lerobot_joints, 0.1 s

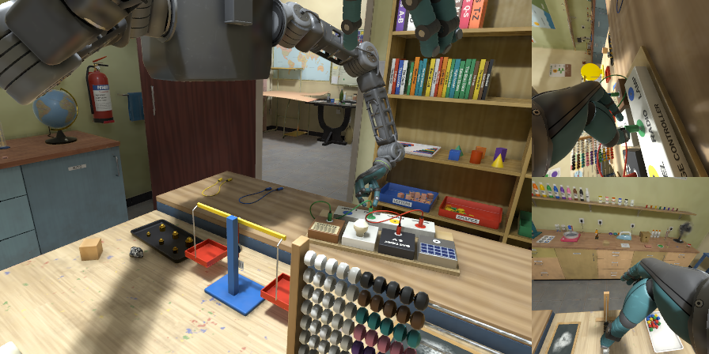R joints 59 46 -36 105 -123 82 -120, 616 -205 565, 10 44 -89, 98 -19 1, 96, tips 15 -12 123, 21 106 124, 4 106 125, -13 107 122. L joints 37 76 -103 75 -9 61 -34, 274 424 88, 55 -50 -67, 68 74 1, 10, tips 15 -29 124, 15 -64 126, 6 -44 75, -10 -40 66. Torso joints 570. Base. Camera 801 -549 539, -69 64 -33, 68 74 2
{"right_j1.pos": 59.4, "right_j2.pos": 45.8, "right_j3.pos": -36.0, "right_j4.pos": 104.7, "right_j5.pos": -122.9, "right_j6.pos": 81.8, "right_j7.pos": -120.3, "right_grip.pos": 100, "right_thumb_x.pos": 14.9, "right_thumb_y.pos": -12.0, "right_thumb_z.pos": 123.1, "right_index_x.pos": 21.1, "right_index_y.pos": 105.6, "right_index_z.pos": 124.2, "right_middle_x.pos": 3.9, "right_middle_y.pos": 106.3, "right_middle_z.pos": 125.3, "right_ring_x.pos": -12.5, "right_ring_y.pos": 106.7, "right_ring_z.pos": 121.6, "left_j1.pos": 36.6, "left_j2.pos": 75.5, "left_j3.pos": -103.0, "left_j4.pos": 74.9, "left_j5.pos": -9.1, "left_j6.pos": 60.6, "left_j7.pos": -34.2, "left_grip.pos": 11, "left_thumb_x.pos": 15.0, "left_thumb_y.pos": -28.7, "left_thumb_z.pos": 124.3, "left_index_x.pos": 15.0, "left_index_y.pos": -64.2, "left_index_z.pos": 125.6, "left_middle_x.pos": 6.0, "left_middle_y.pos": -43.7, "left_middle_z.pos": 74.9, "left_ring_x.pos": -10.2, "left_ring_y.pos": -40.1, "left_ring_z.pos": 66.5, "t1.pos": 569.8, "forward.pos": 0.0, "left.pos": 0.0, "turn_left.pos": 0.0}

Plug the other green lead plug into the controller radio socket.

{"right_j1.pos": 59.4, "right_j2.pos": 45.8, "right_j3.pos": -36.0, "right_j4.pos": 104.7, "right_j5.pos": -122.9, "right_j6.pos": 81.8, "right_j7.pos": -120.3, "right_grip.pos": 100, "right_thumb_x.pos": 14.9, "right_thumb_y.pos": -12.0, "right_thumb_z.pos": 123.1, "right_index_x.pos": 21.1, "right_index_y.pos": 105.6, "right_index_z.pos": 124.3, "right_middle_x.pos": 3.9, "right_middle_y.pos": 106.3, "right_middle_z.pos": 125.3, "right_ring_x.pos": -12.6, "right_ring_y.pos": 106.7, "right_ring_z.pos": 121.6, "left_j1.pos": 36.9, "left_j2.pos": 75.7, "left_j3.pos": -103.0, "left_j4.pos": 75.6, "left_j5.pos": -9.4, "left_j6.pos": 60.2, "left_j7.pos": -33.7, "left_grip.pos": 10, "left_thumb_x.pos": 15.1, "left_thumb_y.pos": -28.3, "left_thumb_z.pos": 124.5, "left_index_x.pos": 14.7, "left_index_y.pos": -64.7, "left_index_z.pos": 125.6, "left_middle_x.pos": 5.9, "left_middle_y.pos": -43.6, "left_middle_z.pos": 75.3, "left_ring_x.pos": -10.2, "left_ring_y.pos": -40.1, "left_ring_z.pos": 66.6, "t1.pos": 569.8, "forward.pos": 0.1, "left.pos": 0.0, "turn_left.pos": 0.0}
